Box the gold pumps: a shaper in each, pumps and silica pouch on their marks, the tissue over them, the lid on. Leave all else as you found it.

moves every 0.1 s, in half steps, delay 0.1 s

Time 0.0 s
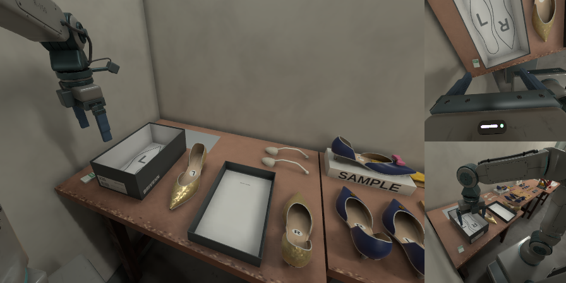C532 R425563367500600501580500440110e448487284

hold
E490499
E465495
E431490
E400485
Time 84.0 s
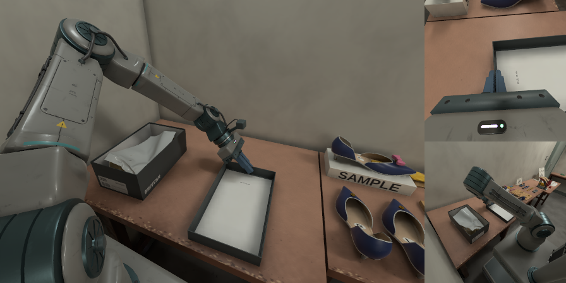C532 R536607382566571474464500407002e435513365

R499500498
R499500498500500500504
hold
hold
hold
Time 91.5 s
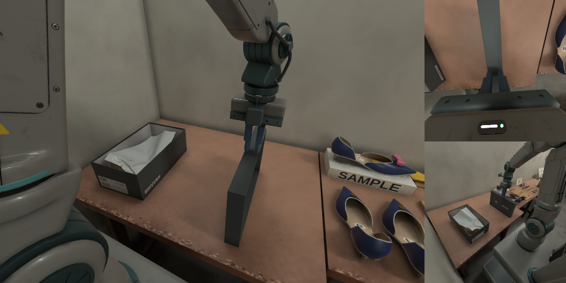C532 R527567353500600500593500464013e472463302

R500508500
R500508500
R500508500
hold
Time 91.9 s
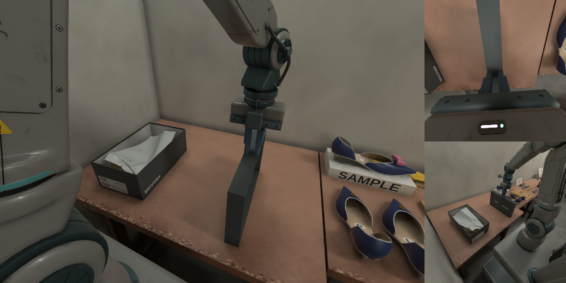C532 R527568353500600500593500464013e472463303

hold
hold
R500498500
R500494500500500500534
R500494500
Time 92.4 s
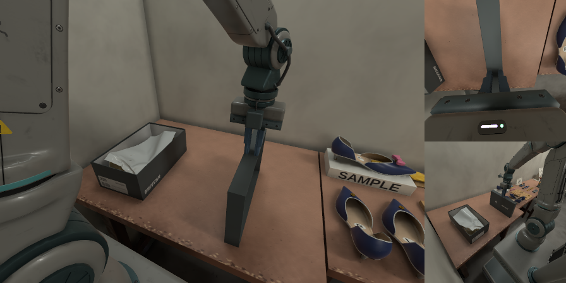C532 R527568353500600500593500464018e472463303

hold
R500498500
R500500500
R500506500
R500510500500500500496
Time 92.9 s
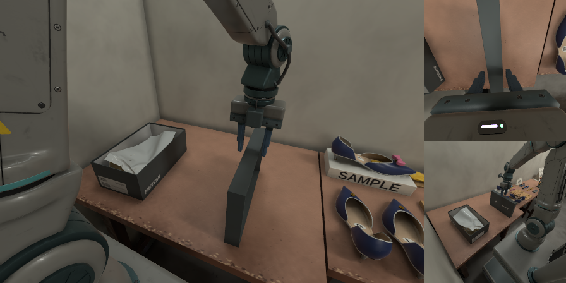C532 R527567353500600500593500464047e472463302

R500508500
R499504498500500500496
hold
R500500500500500500496
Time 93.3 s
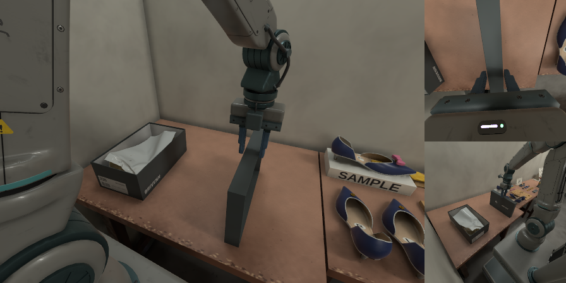C532 R527569353500600500593500464039e472463303

hold
R500500500500500500496
hold
R500500500500500500496
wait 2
R500474500500500500505
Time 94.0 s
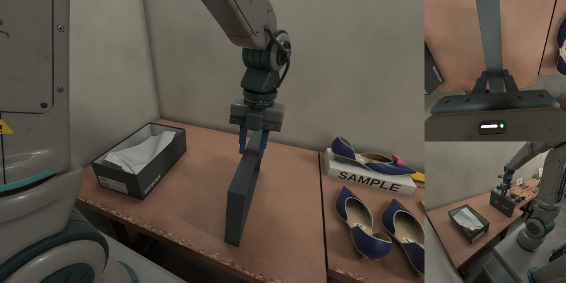C532 R527569353500600500593500464035e472463303

R498446501501500502500
R482426509505500511500
R461424521510498522500
R437438532515498536500
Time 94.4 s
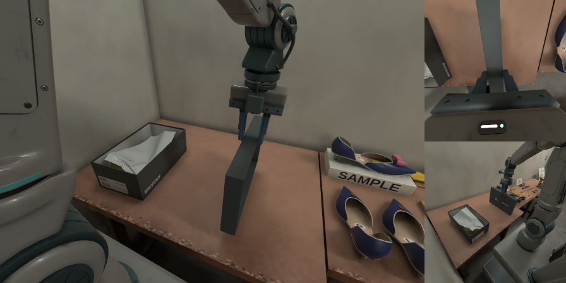C532 R523555355492600504593509464035e469462298

R419456540520498544500
R412468545523498549500
R409470544523498552500
R411478543523498552500
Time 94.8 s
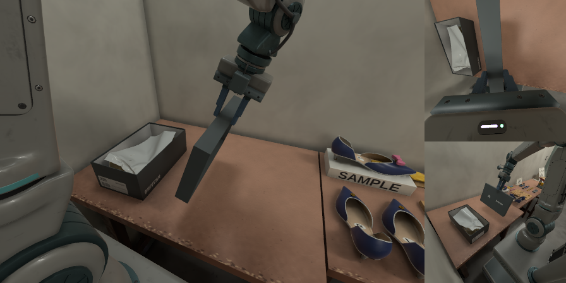C532 R508548363464592516586540469035e469462297

R411490543523498552500
R412502542523498552500
R414512541520498552500
R414526541520498552500
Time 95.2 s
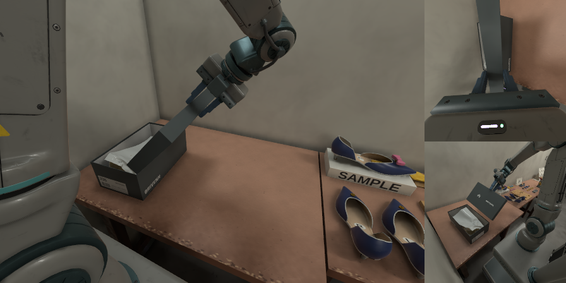C532 R487547372430565529562576482035e474464303

R416538540520498552500
R417544539520500552500
R420550539521500549500
R430560532517498544500
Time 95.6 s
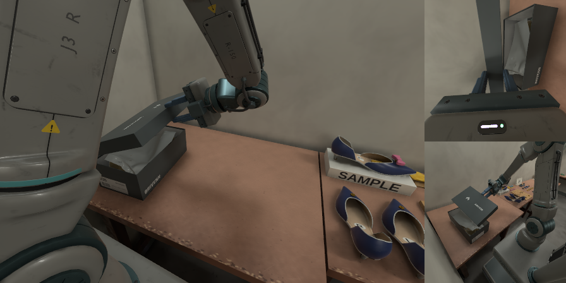C532 R469555381411530535531595496035e485471316

R445570525513498534500
R466566513507500522500e543560568
R483552504504500509500
R493532500
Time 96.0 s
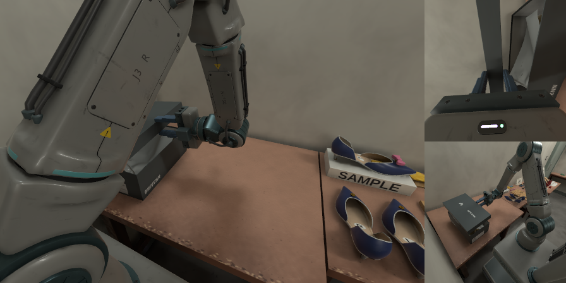C532 R461568385407512536513599503035e494483330

R500516500
hold
R500500500
hold
hold
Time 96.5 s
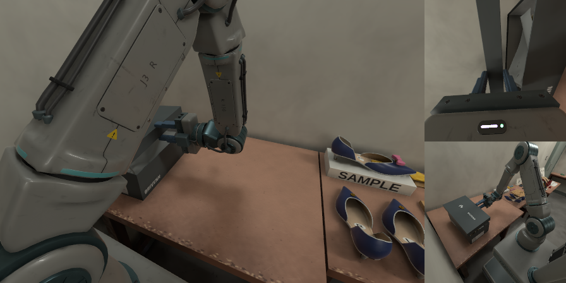C532 R461570385407512536514599503035e495484331

R499512496
R499526491
R501532494499500503500
R503528498
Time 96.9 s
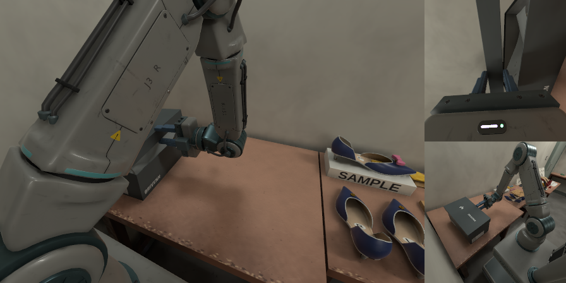C532 R461574384407512536513599503035e497486332

R509516503
R514506507
R516502509
R513506508499500503500
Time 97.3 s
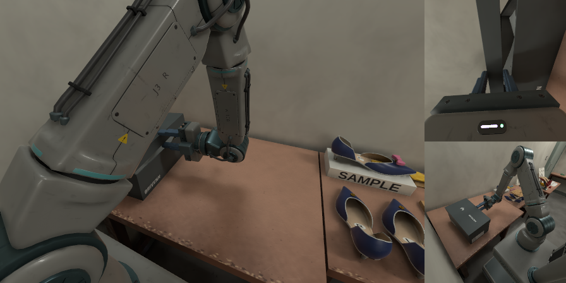C532 R464577385407511535513599502035e500490335

R509510506499502506500
R507516503500502507500
R503516501500502507500
R503518501498502508500
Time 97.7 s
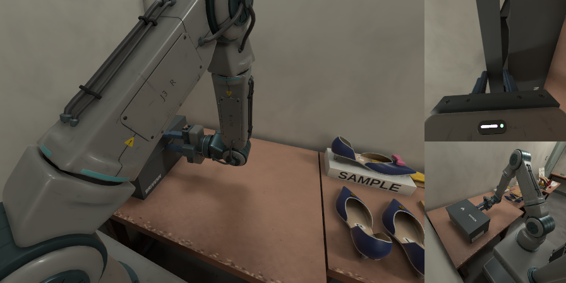C532 R465580386407507535508600502035e503494337

R504516502498500508500
R504518502498500508500
R503518501498502508500
R500520500
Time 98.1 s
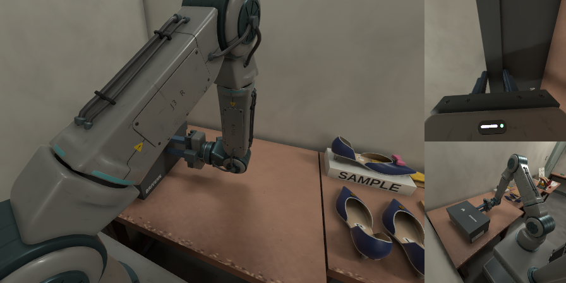C532 R465583386406502535502600500035e505499339

R500520500499500503500
R499522498
R496524498
R496522498
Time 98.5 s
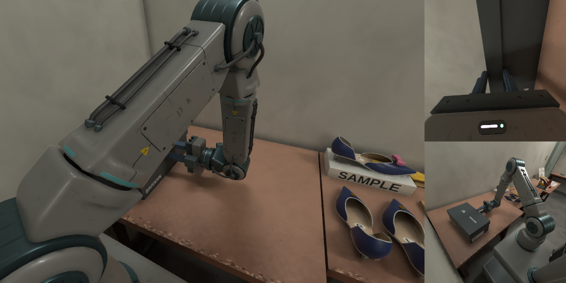C532 R465589386407500536500600500035e508505342

R497512499
hold
hold
R498502501499500498513
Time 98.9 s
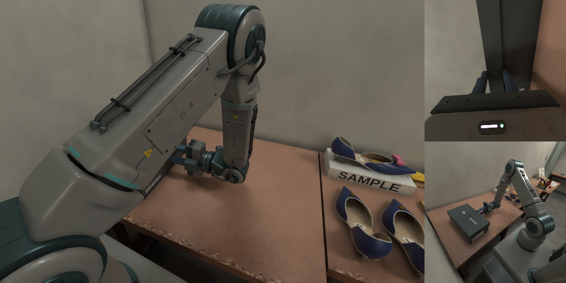C532 R465590385407499536500600501035e509506342

hold
hold
hold
R503498498
R520496491
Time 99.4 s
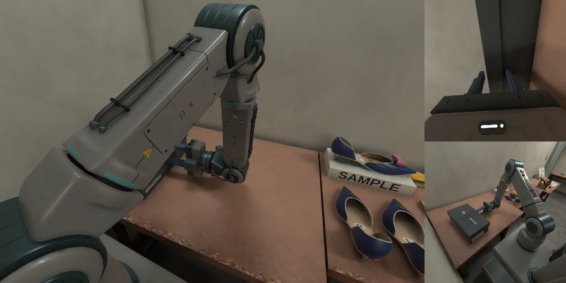C532 R465590385406500535500600500048e509506342

R539488486500500500522
R535456488e494470477
R520424494e474442469
R505404497
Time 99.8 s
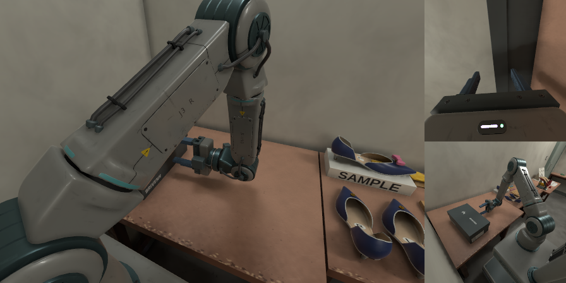C532 R471581383406501535501600500070e508499337

R502402499
R500420500
R498442501
R498468501
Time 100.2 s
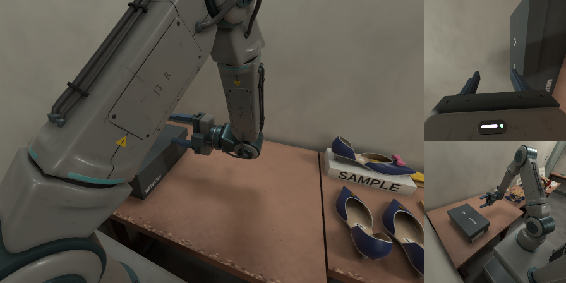C532 R471566383406501535501600500070e502488331

R500486500
hold
hold
hold
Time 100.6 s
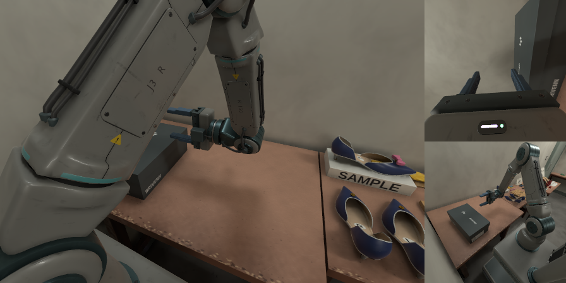C532 R471563383406501535500600500070e500486329

hold
hold
hold
hold
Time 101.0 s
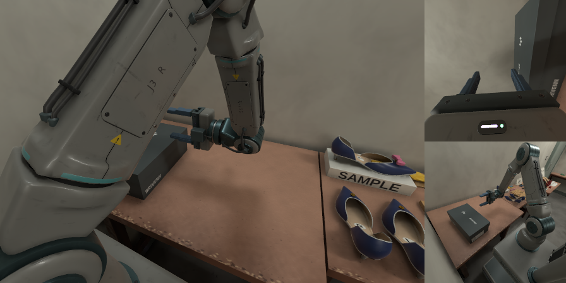C532 R471563383406500535500600500070e500486329

hold
hold
hold
hold
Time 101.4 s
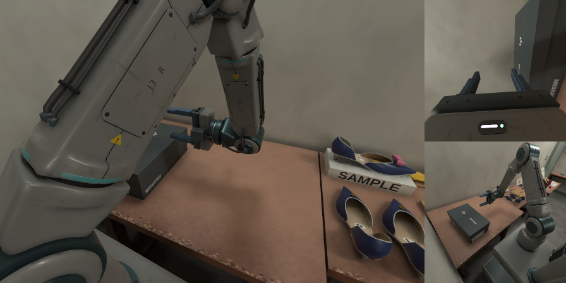C532 R471563383406500535500600500070e500486329

done
